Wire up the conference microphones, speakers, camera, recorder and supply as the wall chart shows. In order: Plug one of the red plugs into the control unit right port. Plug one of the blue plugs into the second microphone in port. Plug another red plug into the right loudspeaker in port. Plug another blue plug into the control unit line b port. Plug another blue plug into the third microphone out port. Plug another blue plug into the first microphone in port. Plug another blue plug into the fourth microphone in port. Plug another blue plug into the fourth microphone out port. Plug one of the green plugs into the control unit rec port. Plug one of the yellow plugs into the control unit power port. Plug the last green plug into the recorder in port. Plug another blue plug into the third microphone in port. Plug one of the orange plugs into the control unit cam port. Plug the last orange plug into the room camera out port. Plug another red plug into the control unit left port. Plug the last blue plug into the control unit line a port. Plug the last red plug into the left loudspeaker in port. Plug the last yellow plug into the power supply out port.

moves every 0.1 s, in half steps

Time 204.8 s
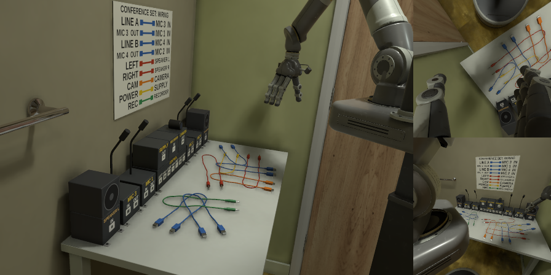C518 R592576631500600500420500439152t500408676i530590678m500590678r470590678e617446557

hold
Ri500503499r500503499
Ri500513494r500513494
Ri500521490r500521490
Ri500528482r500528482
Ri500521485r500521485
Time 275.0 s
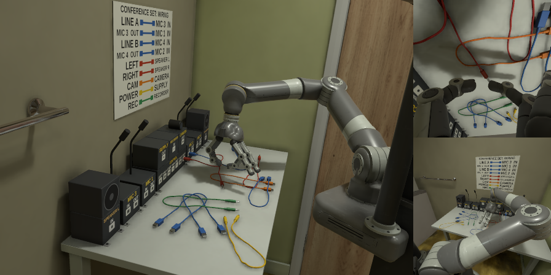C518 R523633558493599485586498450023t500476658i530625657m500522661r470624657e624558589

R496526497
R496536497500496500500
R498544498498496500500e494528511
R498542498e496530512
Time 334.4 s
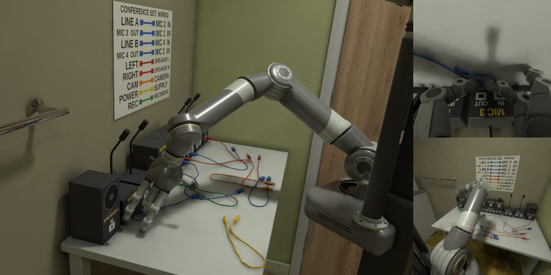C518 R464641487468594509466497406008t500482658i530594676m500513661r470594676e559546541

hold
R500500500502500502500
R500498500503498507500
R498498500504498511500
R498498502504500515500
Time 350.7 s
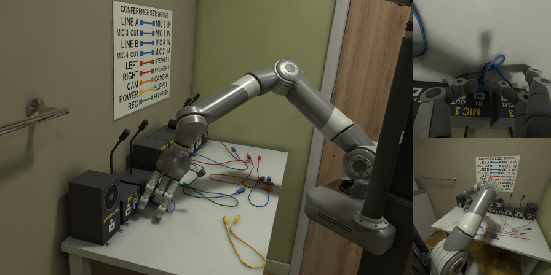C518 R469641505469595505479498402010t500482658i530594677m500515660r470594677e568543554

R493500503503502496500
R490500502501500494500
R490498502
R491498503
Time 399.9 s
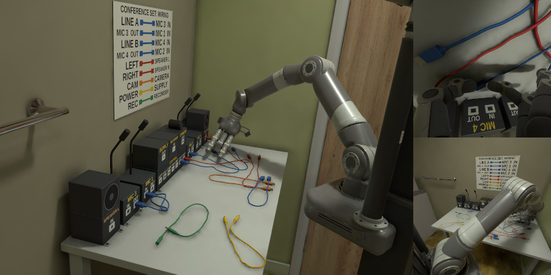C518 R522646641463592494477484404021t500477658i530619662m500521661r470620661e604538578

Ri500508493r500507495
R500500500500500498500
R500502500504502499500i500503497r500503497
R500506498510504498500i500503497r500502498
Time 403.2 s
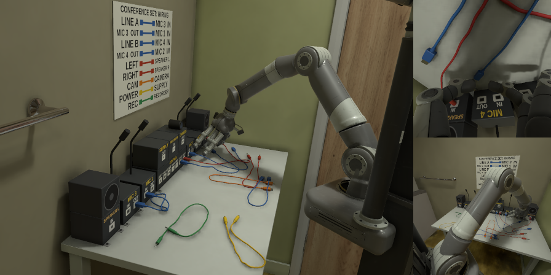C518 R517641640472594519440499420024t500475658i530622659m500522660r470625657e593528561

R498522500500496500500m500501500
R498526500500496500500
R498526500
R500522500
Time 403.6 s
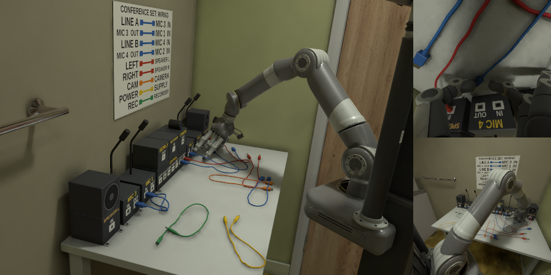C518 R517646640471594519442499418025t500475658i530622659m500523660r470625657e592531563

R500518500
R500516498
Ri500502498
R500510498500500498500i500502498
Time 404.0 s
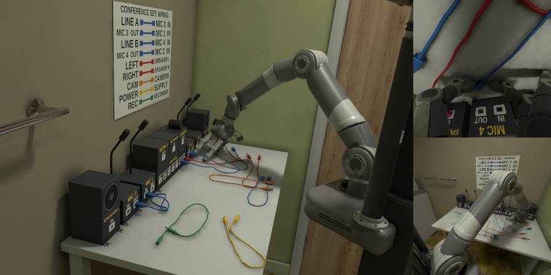C518 R517648641471594518442497418025t500475658i530624658m500523660r470625657e592532565

R498508498
Ri500502498
Ri500502497
hold
Rt500504500i500502498m500496500
Rt500505500i500501499m500495500
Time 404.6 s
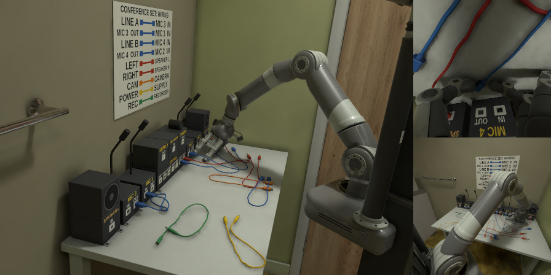C518 R517649641471594517442497418024t500475658i530623658m500523660r470625657e592532565

Rm500495500
Rt500504500m500495500
Rm500495500
Rt500498500m500499500
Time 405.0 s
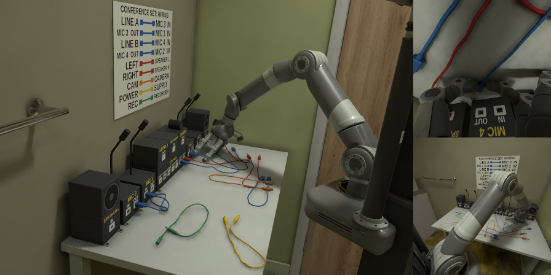C518 R517649641471594517442497418014t500480658i530623658m500517660r470625657e592532565

Rt500500499i500500499m500497498r500498502
Rt500503498i500497503m500493496r500493506
R501506496t500507497i500492506m500489494
R501506496i500490508r500493506
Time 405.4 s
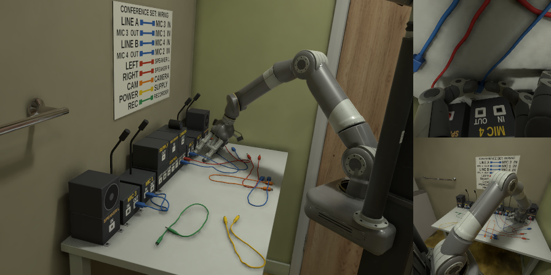C518 R517649640471594517442496418011t500480657i530623659m500514659r470620661e592532565

R501506496i500491507m500491496r500492506
Rt500506497i500492506r500492506
Rr500492506
Rt500507497i500492506m500491496r500492505
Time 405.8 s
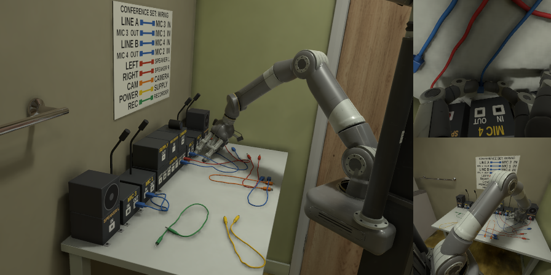C518 R517648640471594516442496419009t500481657i530621660m500513659r470612668e593532565

Rr500493504
Rr500497502
Rr500495503
hold
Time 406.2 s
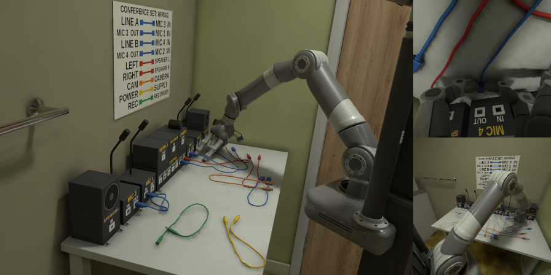C518 R517648640471594517442496419009t500481658i530621660m500513659r470605672e592532565

Rr500497502
R502506500
R502502500r500499500
R502496500r500500499
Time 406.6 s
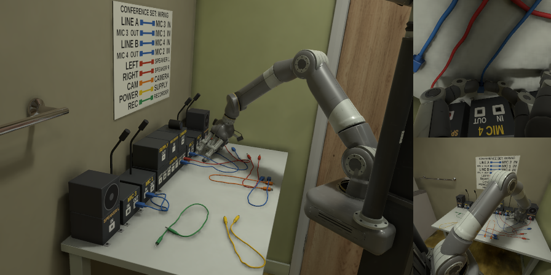C518 R517648640471594517442496419009t500482658i530620660m500514659r470602674e592532565

R502490500504498499500
R504480501500494502500i500492506r500497501
R504474503495492503500i500492506r500494503
R504468503489490506500t500504497i500492505m500494497r500493503
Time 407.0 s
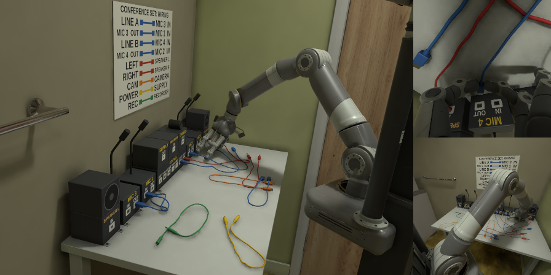C518 R517644640468594513446493416009t500482658i530612667m500514660r470598675e595530565

R504466501486488510500t500503499i500492505m500496499
R504474501489490508500t500503498i500492505m500495498r500498501
R502486500493494505500t500504498i500492505m500494498
R498496500t500503498i500492505m500495497
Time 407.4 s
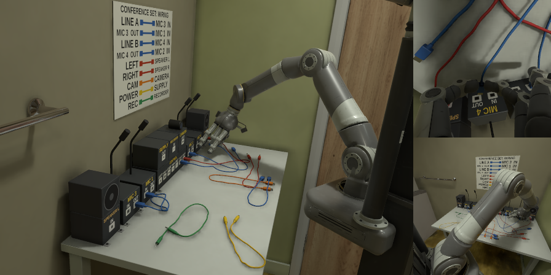C518 R518639640463593504451485414009t500482658i530602673m500514660r470595676e601531569

Ri500495502m500496498r500501499
Ri500499500r500503499
Rr500503498
Rm500495497r500504498
R498500498500498502500t500505497i500499500m500492496r500501499
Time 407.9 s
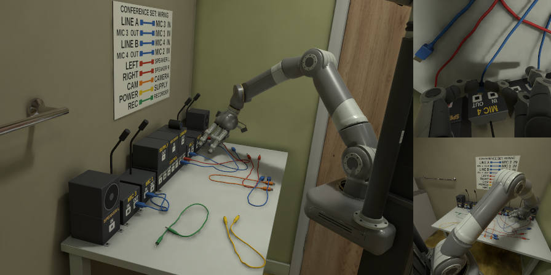C518 R517639640463593504452484414009t500482658i530600674m500514660r470599674e601531569

R496500497500494502500i500497501m500491495r500499501
R493502495504488501500t500507497m500490495r500497501
R485504492506482501500i500497501r500497502
R479506489508480503500i500498501r500497501
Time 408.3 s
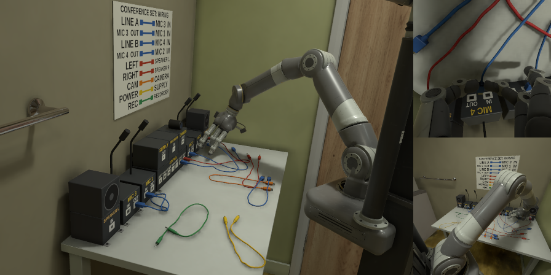C518 R515639638461592503461487409009t500482658i530596675m500514660r470596675e601532570

R477508491510478503500t500508496m500488494
R479506491508480503500t500507496i500498501m500489494r500498501
R483506493506484503500m500488494
R488506496504490503500i500498501m500489494r500499501
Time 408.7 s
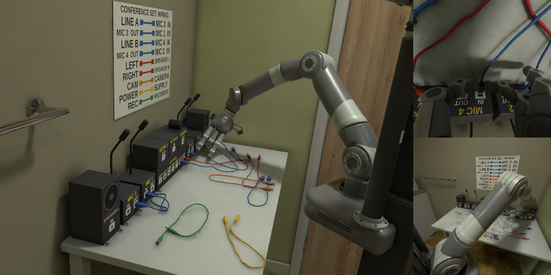C518 R511641636459591502475491404009t500482658i530595676m500514660r470595676e601533572

R492504499504496501500i500499501m500490495r500499500
hold
R498500498500500500500
hold
hold
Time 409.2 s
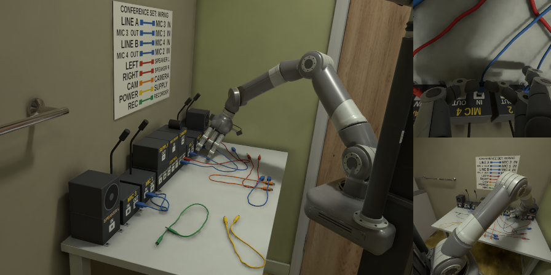C518 R510641636459591503476492403009t500482658i530594677m500514661r470594676e600534572

hold
R500500502
R498500502500502498500
R491498503500504498500
R488498502500504498500
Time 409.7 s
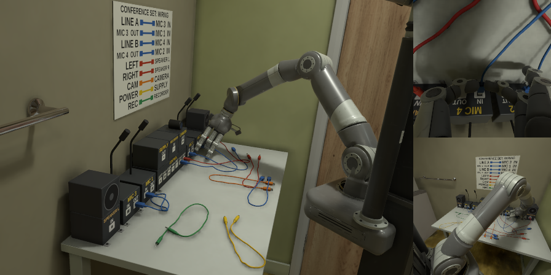C518 R508641637460592504474492404009t500482658i530594677m500514661r470594676e599534572

R491500503
R491498503500502498500
R493498503
R494500501
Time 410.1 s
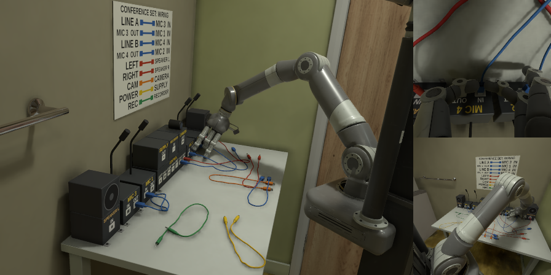C518 R507641637461592504472493404009t500482658i530594677m500514661r470594676e597535571

R496502501
hold
hold
R498500502500498500500i500501499m500488493r500502500
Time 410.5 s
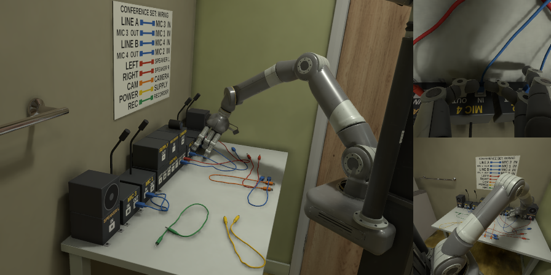C518 R506641637461592504473493404008t500482658i530594677m500514661r470594676e597535572

R496500501500496500500t500509495m500485491
R490500502500490500500t500511493m500481489r500501500
R485498504500484500500t500513492m500478486
R481500505500486500500t500515491m500476484
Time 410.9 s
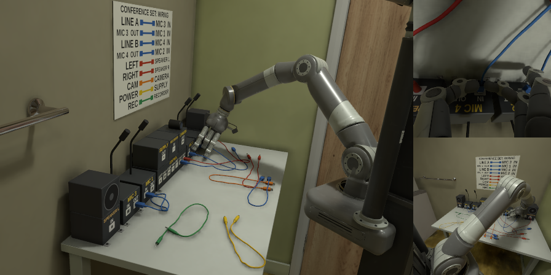C518 R505641639461592501480493402008t500482658i530595676m500514660r470595676e596537574

R477500505500490502500t500517489m500473481
R469498503t500519488m500470479
R467500505t500520487m500469478
R465500507
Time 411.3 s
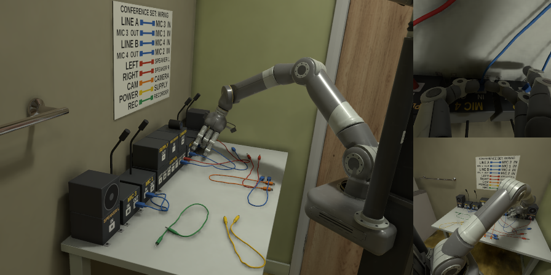C518 R503641639461592500483492402009t500483658i530595676m500515660r470595676e595540575

R463500505502498500500r500499500
R463500505
hold
hold
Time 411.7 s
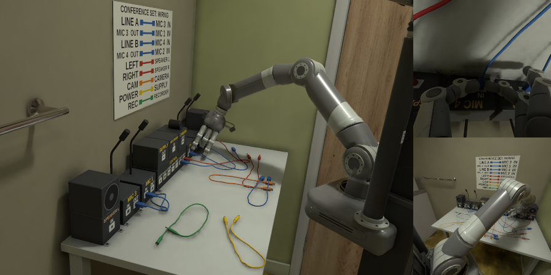C518 R502640640461592500486494401009t500483658i530595676m500515660r470595676e594541576

hold
hold
R473504502e481506493
hold
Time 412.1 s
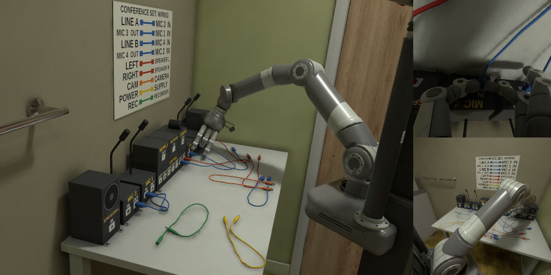C518 R502640640461592499487494401010t500483658i530595676m500516661r470595676e594541576

hold
R478502501t500515491m500474484
R482502501500506500500t500505497m500490495r500499500
R490502501500504500500t500499500m500500501r500501500
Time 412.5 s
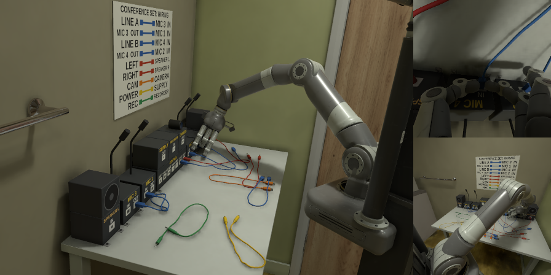C518 R502640640461592499488494401010t500483658i530595676m500516661r470595676e594541575

R500500500500502500500t500498500m500502500r500501500
R507500497t500497500m500503500r500501500
R513504494498506498500
R515506494494510497500
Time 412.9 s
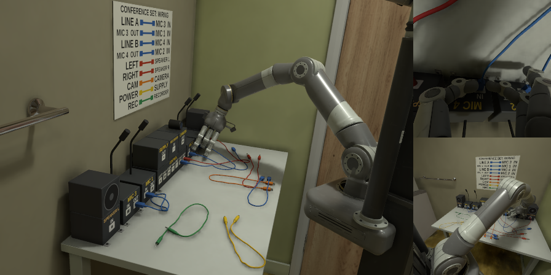C518 R504641639462592499486493401015t500480658i530595676m500518661r470596676e595540575

R513508494495512495500i500511495r500511494
R509508493495510495500i500520489m500499500r500517491
R503506494496506497500i500520489m500499499r500517490
R501504496i500516489r500513493
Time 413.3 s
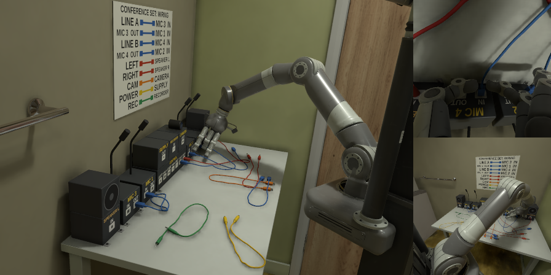C518 R506643639464593499479490403015t500480658i530614666m500518661r470603673e594539574

R497500493r500515490
Rt500501500r500517488
Rr500520486
Rt500504500i500506495m500496500r500526480
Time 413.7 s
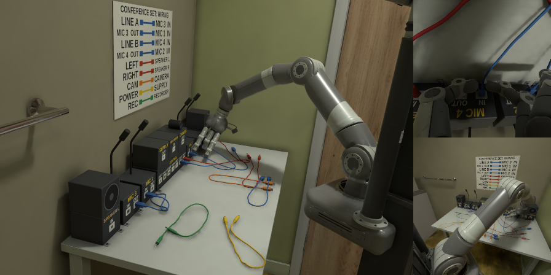C518 R506643639464593499478491403014t500480658i530619661m500517660r470605672e594539574

Rt500505500m500495500r500522484
R496498489498498500500r500520485
Rt500504500m500495500r500505495
Rt500498500m500495500
